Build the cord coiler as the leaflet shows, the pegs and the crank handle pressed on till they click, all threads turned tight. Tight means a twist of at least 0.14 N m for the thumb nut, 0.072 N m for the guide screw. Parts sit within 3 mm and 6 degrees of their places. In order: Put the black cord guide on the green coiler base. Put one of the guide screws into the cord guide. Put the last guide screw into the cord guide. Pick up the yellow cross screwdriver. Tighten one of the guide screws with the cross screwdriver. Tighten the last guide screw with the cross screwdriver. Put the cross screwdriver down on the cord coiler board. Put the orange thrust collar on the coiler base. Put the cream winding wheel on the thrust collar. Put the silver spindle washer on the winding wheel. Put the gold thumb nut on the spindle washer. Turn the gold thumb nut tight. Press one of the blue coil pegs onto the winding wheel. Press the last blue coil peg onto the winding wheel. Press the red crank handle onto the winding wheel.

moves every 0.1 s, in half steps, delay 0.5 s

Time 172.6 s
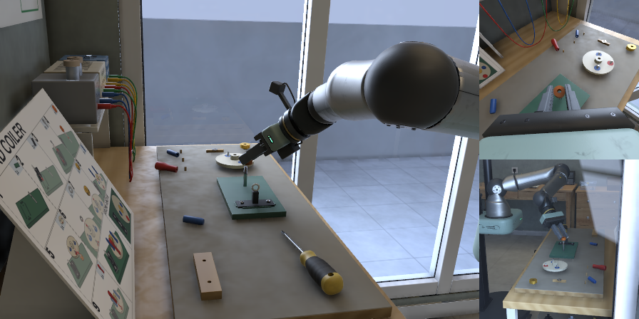C519 R505584494436564542555500584022e548522383

R500502500
hold
hold
R500506500
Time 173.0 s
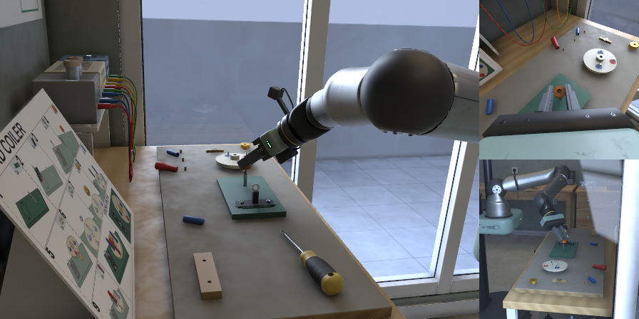C519 R505586494436564542555500584022e548524383

R500514500
R500526500
R500534500
R500536500
R500532500e495532502
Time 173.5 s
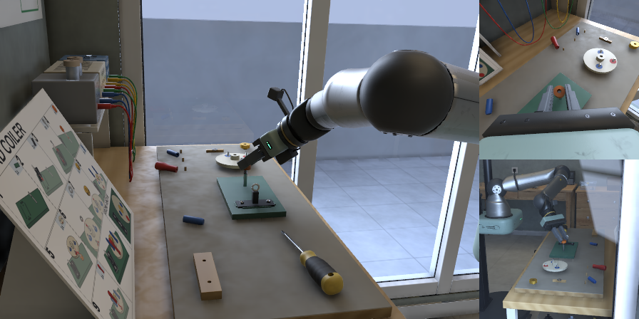C519 R505586494436564542555500584022e548524383

R500522500
R500512500
hold
hold
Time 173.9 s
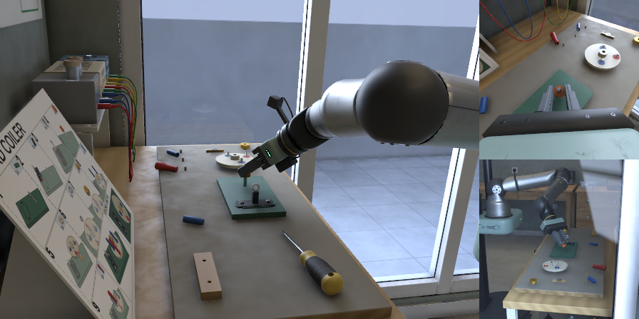C519 R505593494436564542554500584022e546529383

R500500500500500500512
hold
hold
hold
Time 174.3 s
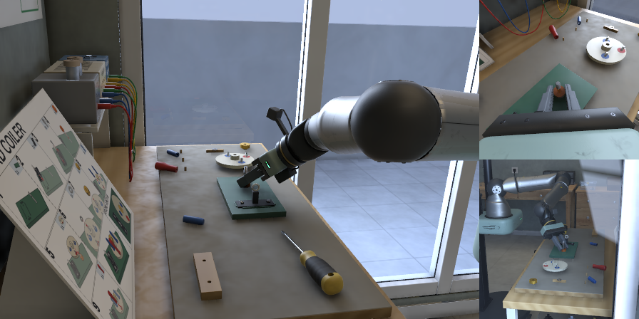C519 R505597494436564542555500584022e546532383

hold
hold
R501490498
R503476497
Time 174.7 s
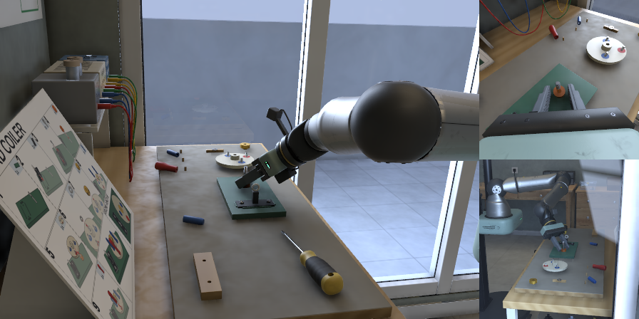C519 R505597494436564542555500584034e546532383

R506460500500498500500
R506450508500496500500
R502460530502492501500
R492474557501486503500
R484490579501480504500e465516598
R485500596502478505500e465528621
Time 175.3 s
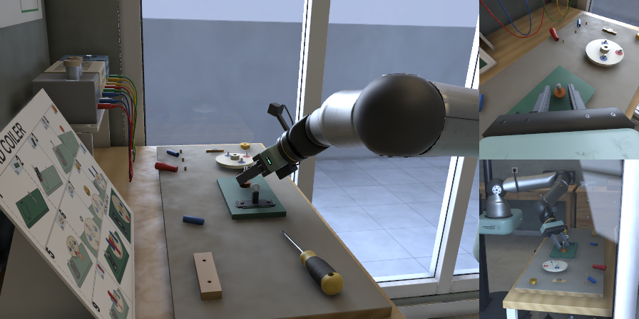C519 R506591494435564541554500584034e547528383

R480506597502476505500
R480504597502476505500
R483504594502476505500
R484504586502478505500
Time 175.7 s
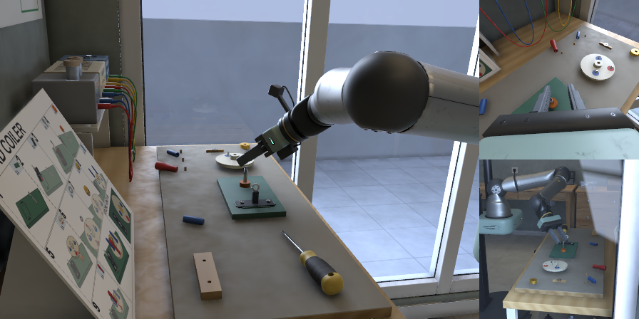C519 R504585506430563535545500589034e542526397

R487502566501484504500
R492502540501490504500
R496502518
R498500506500498500500
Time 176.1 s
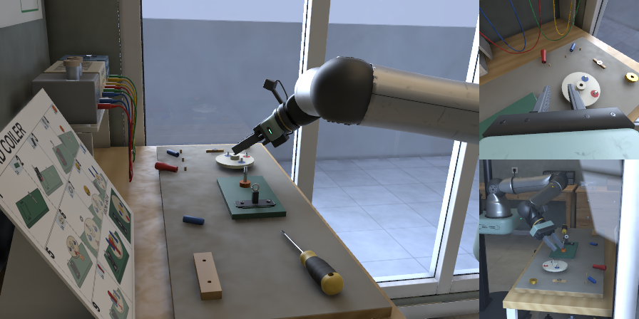C519 R500586527423560523528500596034e539531426

hold
R500500500
hold
R500506500
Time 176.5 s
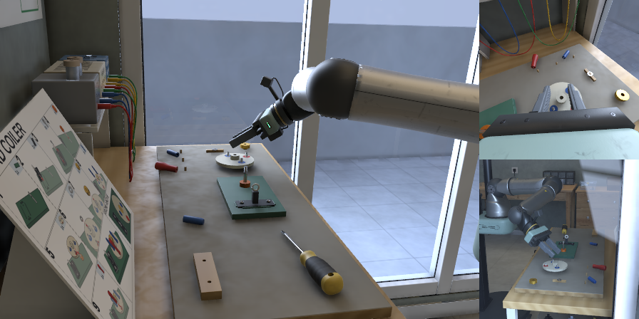C519 R498587537420557516520500598034e540533439

R500514500
R500522500e498520499
R500528500
R500530500
R500526500
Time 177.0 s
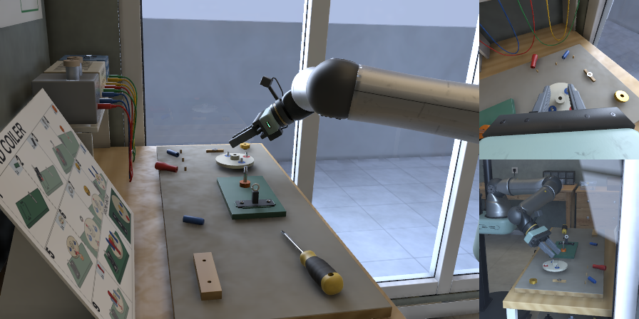C519 R498587537420558516519500598034e541533440

R500518500
R500510500
hold
hold
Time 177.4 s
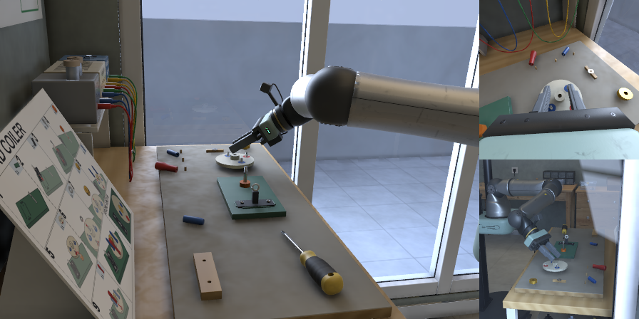C519 R498592537420558516519500598034e540537440

R500500500500500500466
hold
hold
hold
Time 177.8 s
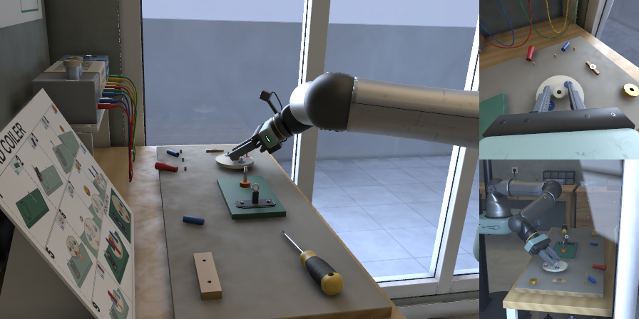C519 R498595537420558516519500598034e540539441

hold
hold
R501492496
R503484491500504500500
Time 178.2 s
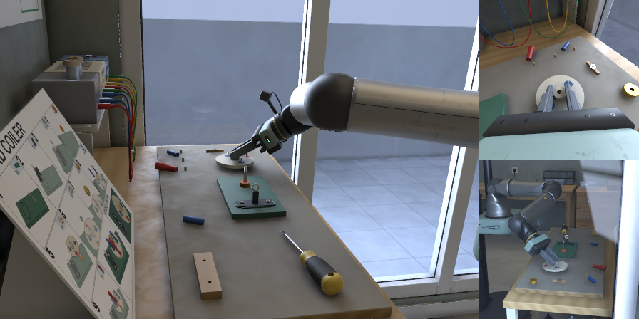C519 R498595537420558516519500598023e540539441

R508474473500508500500
R512466455500512500500
R518462437500518500500
R523462425500522500500
R522464421500522500500e506468383
R522464421500522500500
R523464419500524500500
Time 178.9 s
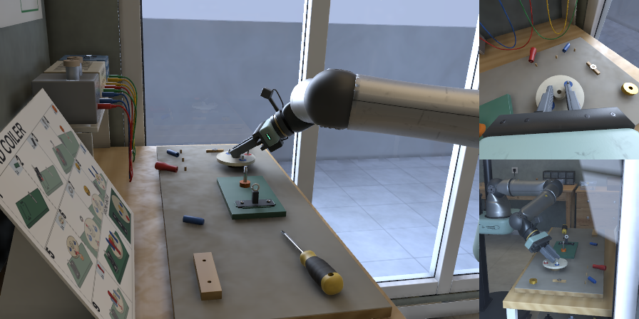C519 R500591533421558519524500597023e539534432

R525464420500524500500
R523470423501522498500e542472390
R522480427501520498500e545482397
R518500438500514500500e537496420
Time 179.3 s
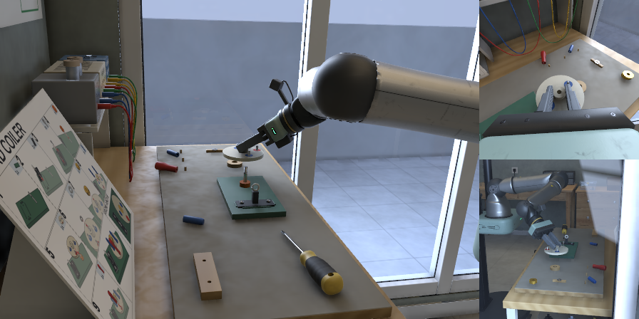C519 R505583516425557532539500592023e540526407

R513518452500508500500
R507524469
R505520480
R503512492
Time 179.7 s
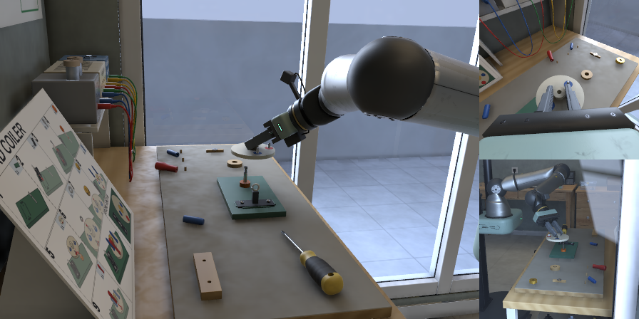C519 R510576499432558545554499584023e549519382

hold
hold
hold
R494500504
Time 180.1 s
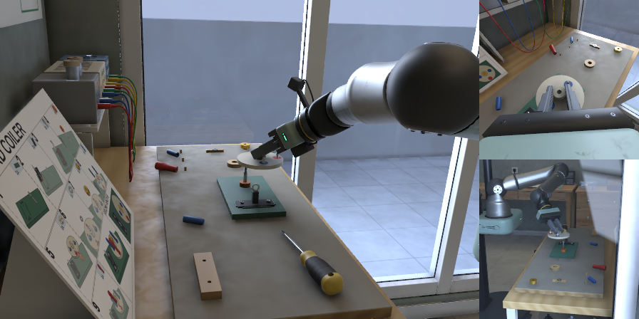C519 R513579489434557549559499581023e553522373

R488500509
R479500516
R472498520
R472502520
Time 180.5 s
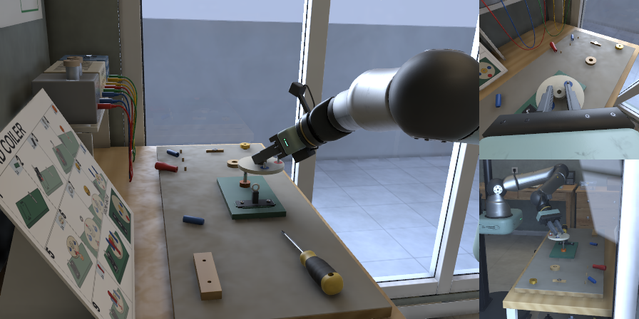C519 R513580489434558548559499581023e553522373

R477504517
R485506512
R494510506
R499512502
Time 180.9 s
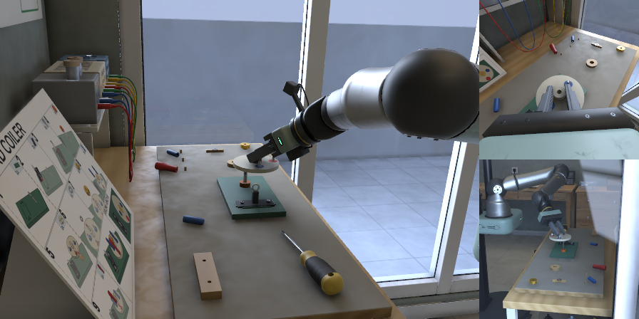C519 R508580492434558548559499581023e551522376

R500510500
R500508500
hold
hold
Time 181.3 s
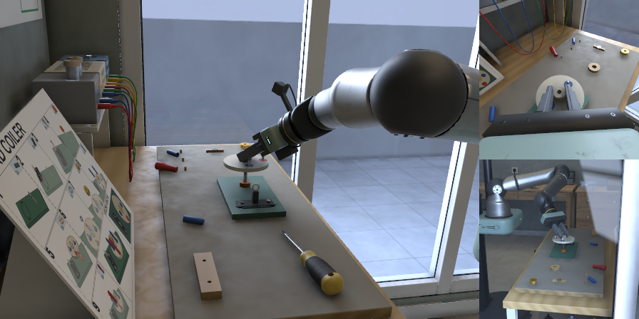C519 R505582495434558548559499581023e549524379

R501500498
hold
hold
R500504500
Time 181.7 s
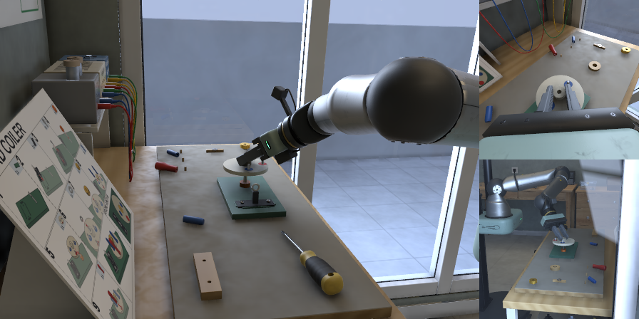C519 R505584495434558548559499581023e549525380

R500512500
R500520500
R500526500
R500526500
R500524500
R500516500
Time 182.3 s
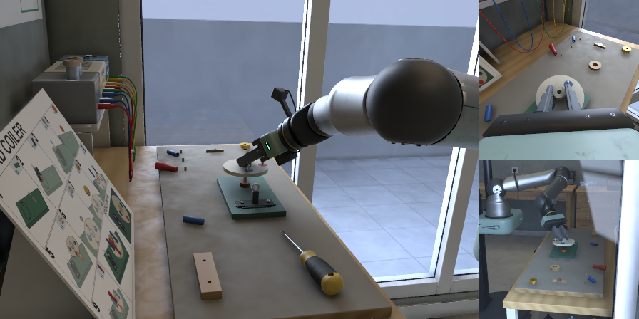C519 R505585495434558548559499581023e549526380

R500508500
Re500506500
hold
hold
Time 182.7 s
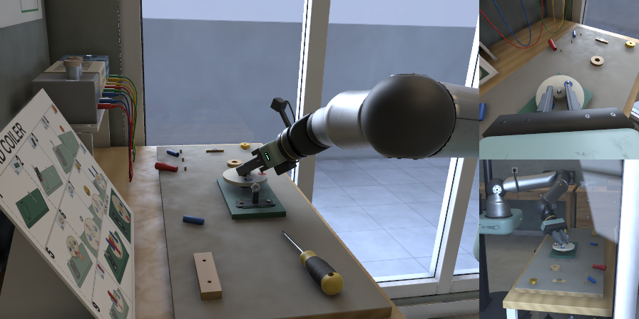C519 R505591495434558548559499581023e548531380

hold
R500502500500502500510
R500502500500502500508
hold
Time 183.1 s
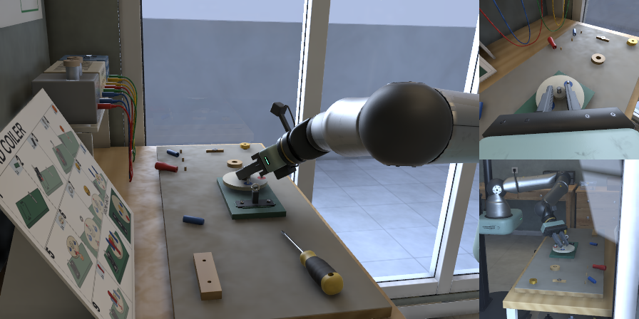C519 R505592495434557548559499581023e548532380

hold
hold
hold
R501490498
R503478499
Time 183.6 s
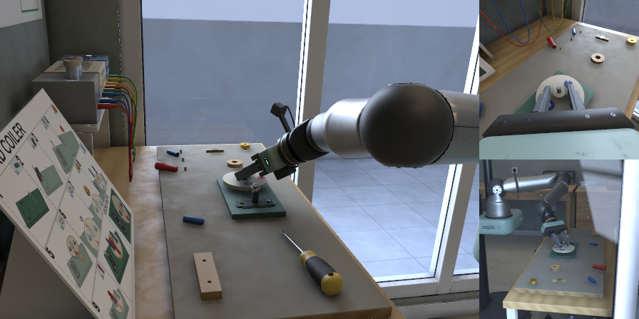C519 R505592495434557549559499580031e548532379

R505462498500498500500
R506452502
R498460523500494500500
R490478545500488500500e476494555
R479496569498484499500e464510583
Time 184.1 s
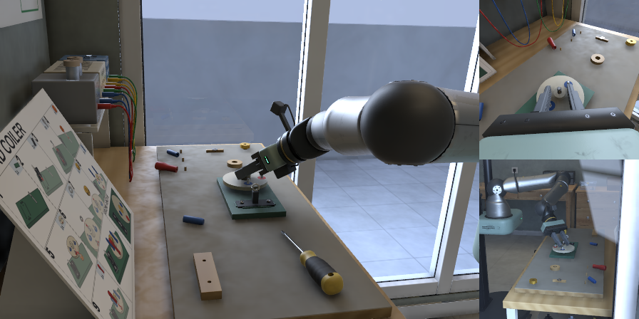C519 R505590495434557549559499580031e548530379

R474508584500482500497
R472514590500480500500
R472512590499478502500
R472512590499478502500
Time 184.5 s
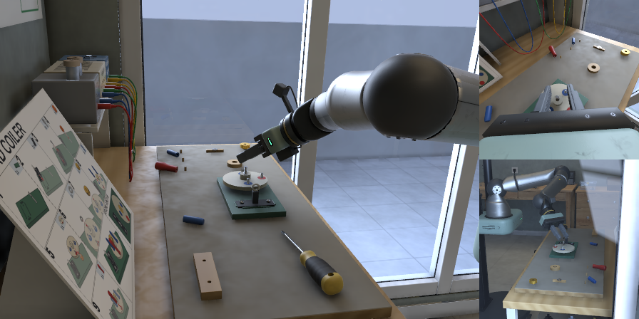C519 R504582499432557545555499583031e547525385

R472514590500480500500e493530621
R472514590500480500500
R472514590499480502500
R472514590499480502500
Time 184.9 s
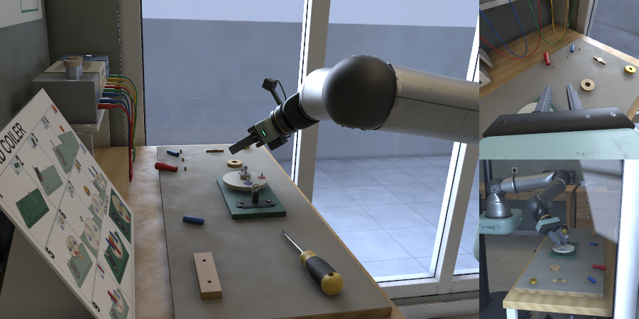C519 R498584519426558534542500591028e540529411

R470514589502480501500
R473514586502480501500
R476510579499482502500
R482508557499488502500
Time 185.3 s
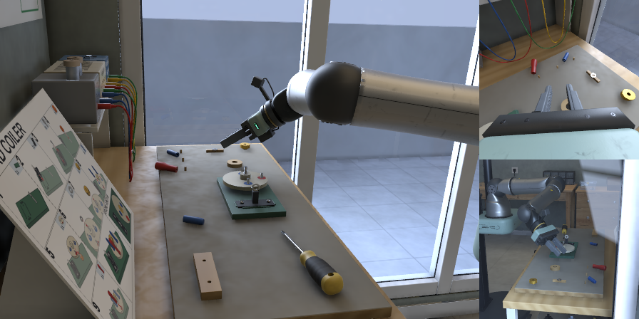C519 R492587539421558522527500596028e540534438

R488506534499492502500
R493502514
hold
R498500499502500501500
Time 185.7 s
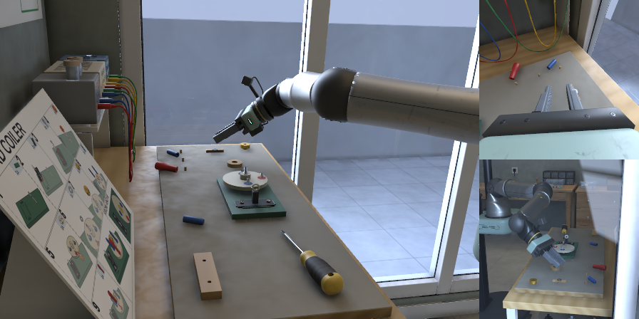C519 R486590558419558510512500599028e549540465

R500500500
hold
hold
hold
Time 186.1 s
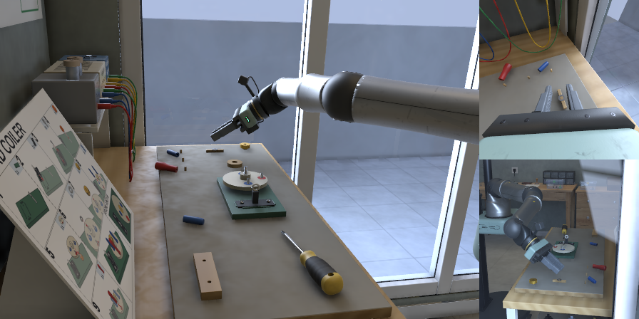C519 R485591563418558506508501600028e553542472

R499506502
R499512502
R499522504
R499530504
R499532502
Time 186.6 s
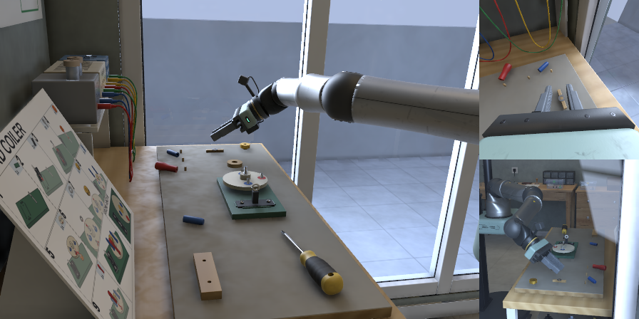C519 R485591563418557507508500600028e553542472

R500526500
R500516500
R500508500
R500504500
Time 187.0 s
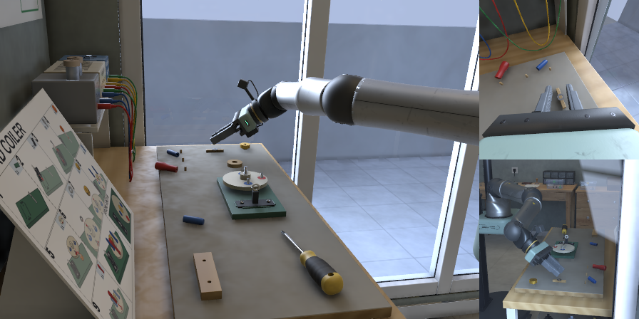C519 R484595564418557507508500600028e554545473

hold
hold
hold
R500500500500500500497
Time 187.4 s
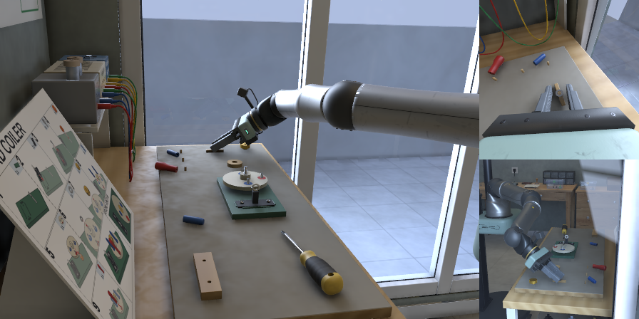C519 R484599564418557507508500600028e555547474

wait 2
R500500500500500500497
hold
R500500500500500500497
hold
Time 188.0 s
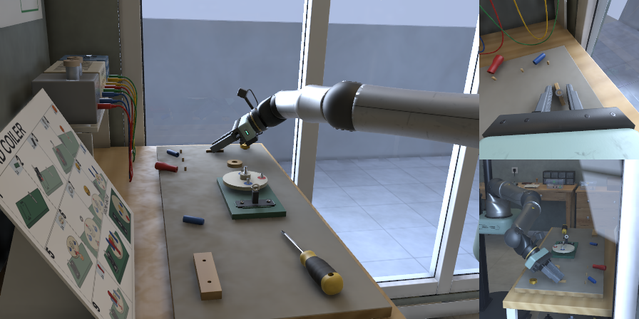C519 R484599564418557507508500600025e555547474

R500500500500500500497
hold
R500500500500500500497
hold
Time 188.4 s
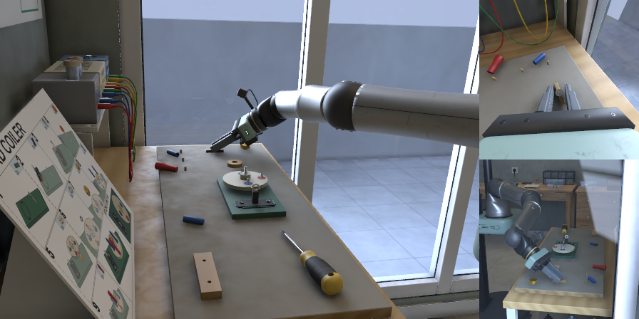C519 R484599564418557507508500600019e555547474

R500500500500500500497
hold
hold
hold
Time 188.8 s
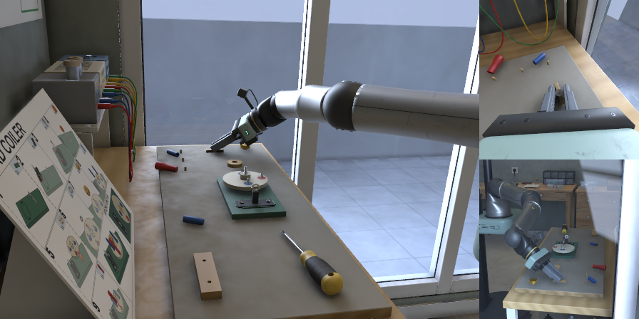C519 R484599564418557507508500600014e555547474

hold
R501492496e495500490
R505484487500504500500e482496474
R511478464500508500500e463478442
R517472440500512500500
R523472423500518500500
R530478411500520500500
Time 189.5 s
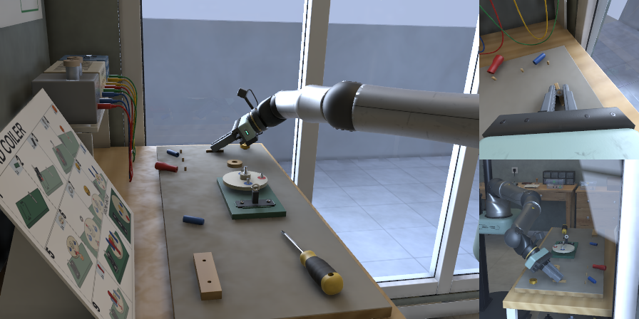C519 R485599563418557507508500600014e554547473

R532478405501520498500e464468368
R531478407499522497500e476472372
R530478409498522499500
R531478407500520500500
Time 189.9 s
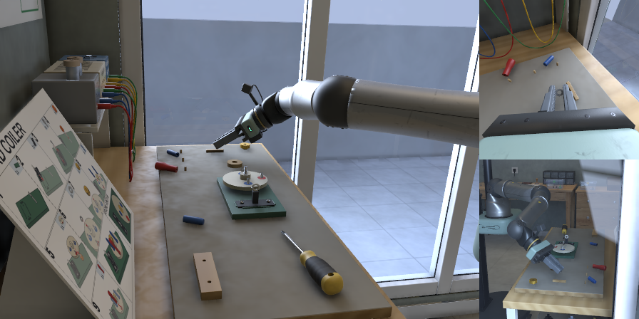C519 R488593552419557515518500598014e544541455

R531478407500520500500
R532478405498522499500
R531478407499522497500e526472375
R530480409501520498500e533480378
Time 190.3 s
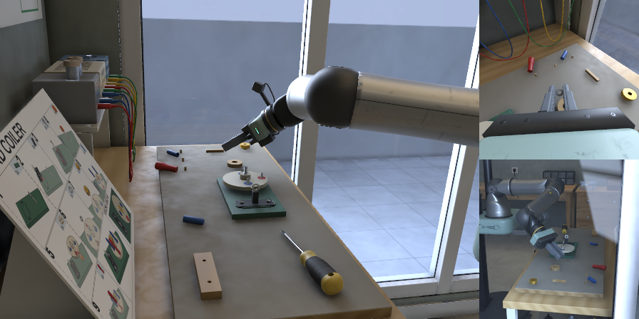C519 R496588531423557528534500594014e539533427

R530492415500516500500
R527502425500512500500
R516510448500508500500
R509512469
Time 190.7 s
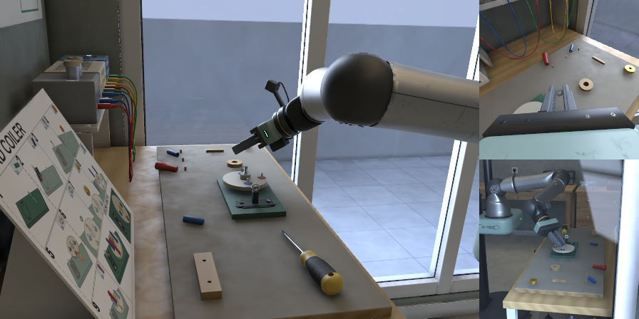C519 R503583510428557540548500587014e542526399

R505508487
hold
R500502500
hold
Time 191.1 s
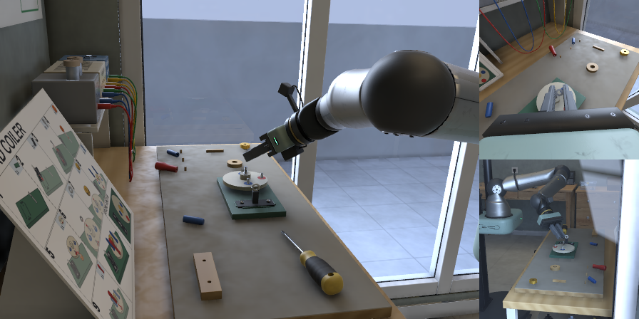C519 R508583494432557547557500582014e549524380

R497500501
R494500504
R489500507
R484502509501500503500
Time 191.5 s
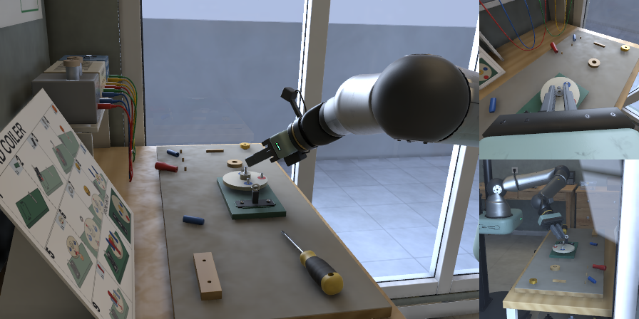C519 R509584492432557547557500582014e550524378

R484506509502500505500
R489508507
R494510504501500503500
R497512501
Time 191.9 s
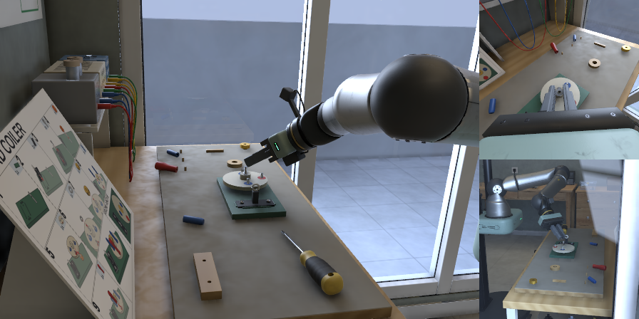C519 R507584493432557547557500582014e549524379

R500512500
R500508500
R500506500
R500502500
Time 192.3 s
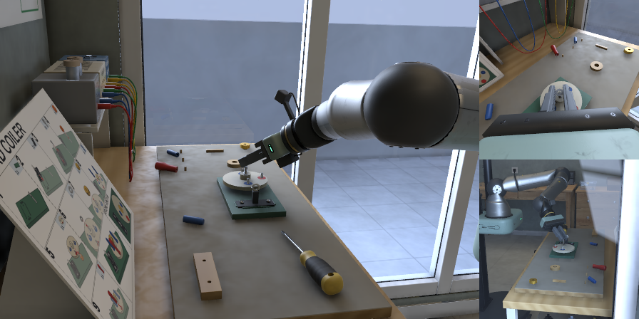C519 R505585495431555547557500582014e548527380

hold
hold
R500502500
R500504500
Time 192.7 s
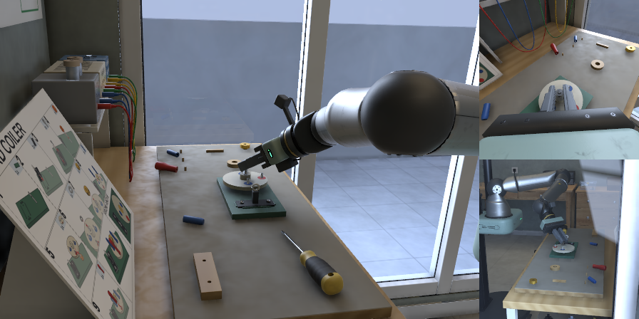C519 R505587495431554547557501582014e548529380

R500506500
R500506500
R500506500
R500506500
hold
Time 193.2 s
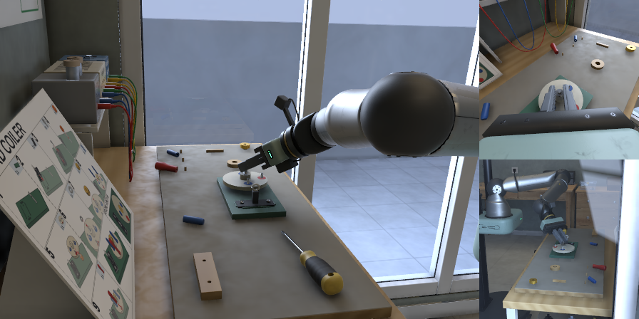C519 R505588495431554547557501582014e548530380

hold
R500500500500500500510
hold
hold
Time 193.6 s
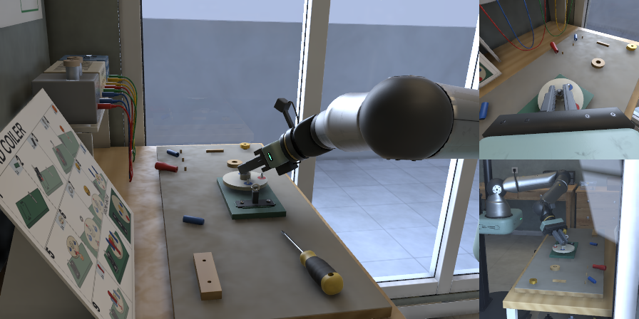C519 R505589495431554547557501582014e548531380

hold
hold
hold
R503490499
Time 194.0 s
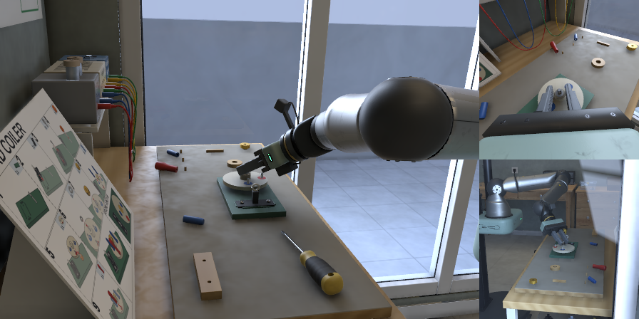C519 R505589495431554547557500582024e548531380

R505476498
R506460500
R506452506500500500504e506466502
R506464530500502500500e494478521
R504482559499502497506e479492552
R500500583499504497500e470504578
